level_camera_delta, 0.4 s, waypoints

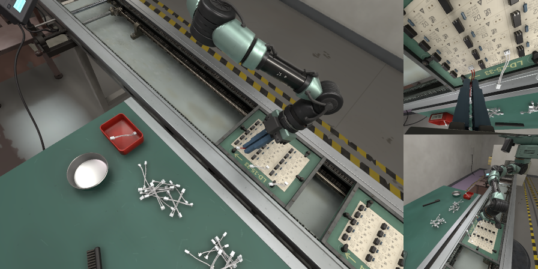R 197 566 289, -49 87 -11, 21 0 -98, 4. Camera 604, 9 86 50, 99 -11 0

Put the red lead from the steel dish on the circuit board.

R494506498500501500496
